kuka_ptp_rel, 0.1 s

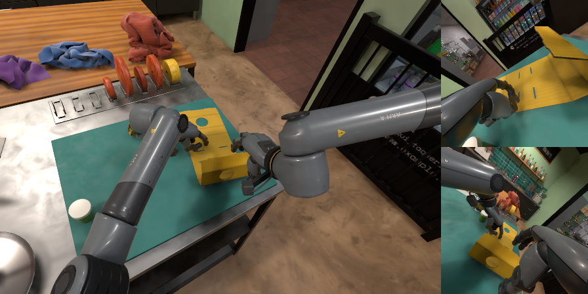R joints 107 61 -95 124 -123 71 -82, 495 -48 153, 18 0 -98, 98 -5 18, 78, tips 17 -1 123, 28 94 125, 6 94 124, -17 94 121. L joints 49 26 -35 75 68 -69 -31, 665 47 20, 0 -3 -100, -39 92 -3, 0, tips 36 -78 94, 30 -111 120, 6 -40 65, -13 -37 60. Torso joints 563. Base. Camera 218 181 636, 55 -30 -78, -33 -93 13

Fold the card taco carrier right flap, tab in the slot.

R: GRIP(78.3)
L: SET_index({index_x 0.0, index_y 1.0, index_z 0.1})
